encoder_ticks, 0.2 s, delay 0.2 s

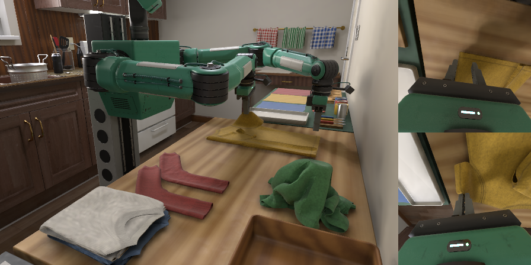R joints 87 4 -85 98 -93 82 -85, 466 162 70, 0 23 -97, 0 -97 -23, 3. L joints 96 19 -102 61 100 -84 42, 747 131 45, 0 0 -100, 0 -100 0, 35. Torso joints 497. Base. Camera 775 -951 352, -41 86 -32, 90 43 -1
3040,2091,1086,3169,988,2983,1078,3,3139,2262,889,2746,3183,1094,2522,35,497,0,0,2048

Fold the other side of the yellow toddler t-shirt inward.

3039,2102,1090,3181,986,2979,1079,3,3136,2259,883,2744,3185,1102,2523,35,497,0,0,2048
